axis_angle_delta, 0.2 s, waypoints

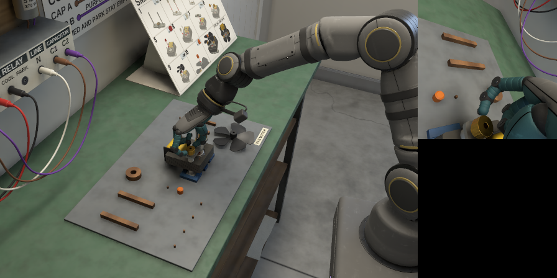R 520 -91 935, -4 1 -100, 87 49 -2, 8, tips 3 24 91, 25 53 92, 6 37 59. Base. Camera 296 652 1608, 18 -75 -63, -96 -26 3

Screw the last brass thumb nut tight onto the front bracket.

position: 0.0 0.0 0.0; gripper: 0.0; thumb: 0.5 0.8 -0.1; index: -0.4 -0.8 -0.2; middle: 0.0 0.0 -0.1
base: 0.0 0.0 0.0
